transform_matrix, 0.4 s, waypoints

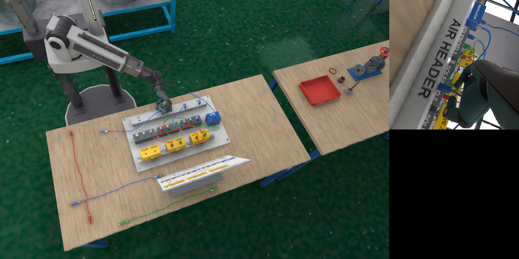R 503 402 878, 73 -59 -35, 64 76 5, 5, tips 17 31 104, 18 65 105, 7 36 84, -9 31 77, -18 32 66. Base. Camera 1256 192 2276, -37 23 -90, 36 93 9
matrix: -0.239 0.644 0.727 0.503 0.259 0.764 -0.591 0.402 -0.936 0.047 -0.350 0.878; gripper: 0.005; thumb: 0.017 0.031 0.104; index: 0.018 0.065 0.105; middle: 0.007 0.036 0.084; ring: -0.009 0.031 0.077; little: -0.018 0.032 0.066
base: 0.000 0.000 0.000

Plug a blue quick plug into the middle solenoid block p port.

matrix: -0.240 0.643 0.727 0.499 0.260 0.764 -0.591 0.405 -0.935 0.047 -0.351 0.879; gripper: 0.004; thumb: 0.018 0.031 0.104; index: 0.018 0.064 0.105; middle: 0.006 0.036 0.087; little: -0.018 0.032 0.071
